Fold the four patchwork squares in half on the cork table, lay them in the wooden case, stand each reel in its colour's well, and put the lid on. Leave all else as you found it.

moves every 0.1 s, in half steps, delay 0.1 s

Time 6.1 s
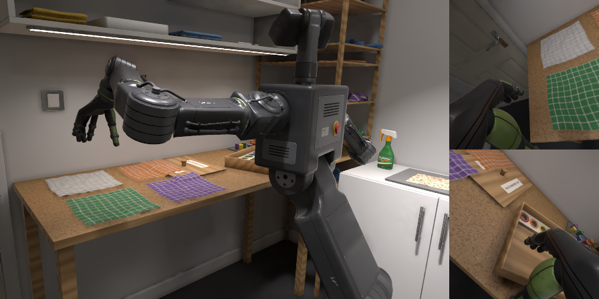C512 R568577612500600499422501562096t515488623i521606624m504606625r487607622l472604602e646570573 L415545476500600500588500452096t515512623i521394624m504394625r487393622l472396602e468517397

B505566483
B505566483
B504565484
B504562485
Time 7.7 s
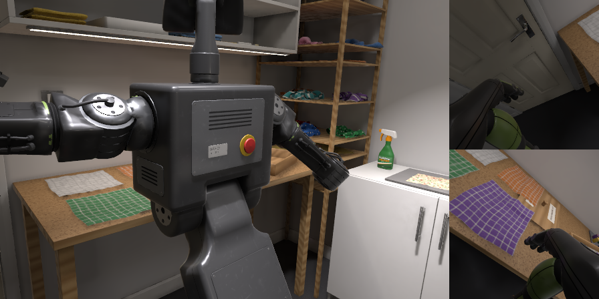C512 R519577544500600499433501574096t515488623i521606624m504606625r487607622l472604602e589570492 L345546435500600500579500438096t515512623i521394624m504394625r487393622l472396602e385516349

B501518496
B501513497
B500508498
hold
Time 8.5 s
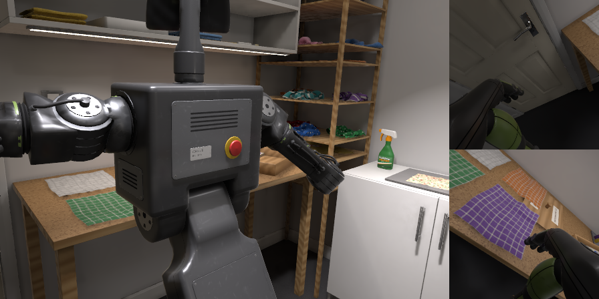C512 R515577539500600499434501575096t515488623i521606624m504606625r487607622l472604602e583570485 L339545432500600500578500437096t515512623i521394624m504394625r487393622l472396602e377516345

hold
hold
L504498505501500498500
L510500511506498494500
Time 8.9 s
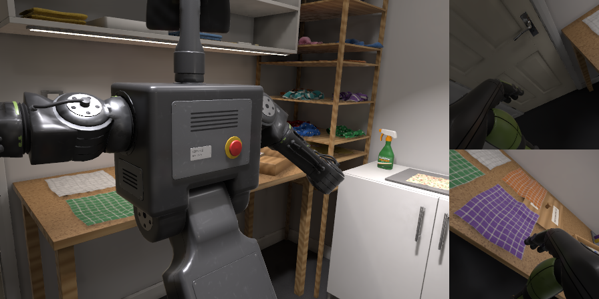C512 R514577539500600499434501575096t515488623i521606624m504606625r487607622l472604602e583570485 L338545432500600500578500437096t515512623i521394624m504394625r487393622l472396602e377517345

L514502516509496489500
L517504522512494484500
L521502530516492482500
L527504536519488477500
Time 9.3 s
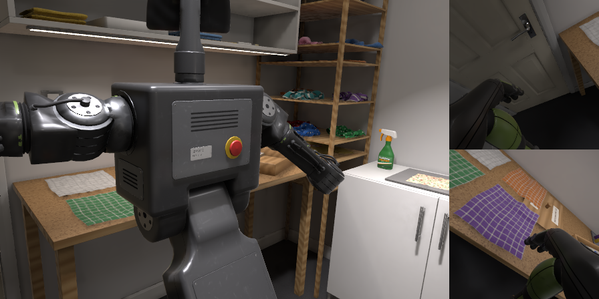C512 R514577539500600499434501575096t515488623i521606624m504606625r487607622l472604602e583569485 L341546436508599507579498439096t515512623i521394624m504394625r487393622l472396602e376516346

L534504540521486471500
L538502545522484464500
L542498550526482459500
L544496554527478453500
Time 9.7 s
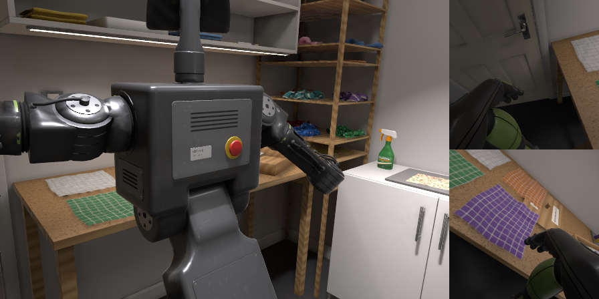C512 R514577539500600499434501575096t515488623i521606624m504606625r487607622l472604602e583569485 L349547446527593524584489447096t515512623i521394624m504394625r487393622l472396602e375515348

L545494557527476446500e489506514
L547490560527472439500e488508519
L545486559524470432500e488506519
L544480558523466427500e488508519
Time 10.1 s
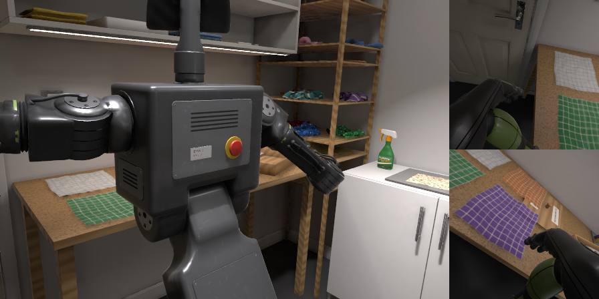C512 R514577539500600499434501575096t515488623i521606624m504606625r487607622l472604602e583570485 L360545459554569549583464458096t515512623i521394624m504394625r487393622l472396602e373516351

L541480559521462418500
L534478559518462412500
L523476557514460407500
L516478553511458400500e488518523
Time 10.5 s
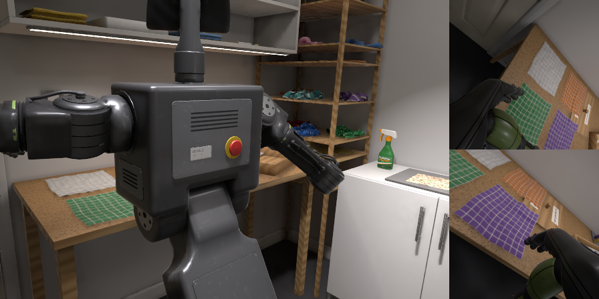C512 R514577539500600499434501575096t515488623i521606624m504606625r487607622l472604602e583569485 L369539474565520573558424470096t515512623i521394624m504394625r487393622l472396602e370517356

L507484549508456394500e489524521
Re499498502 L496492547502456388500e491526522
L487498544497458385500e491526525
L483504541497460382500e492532528
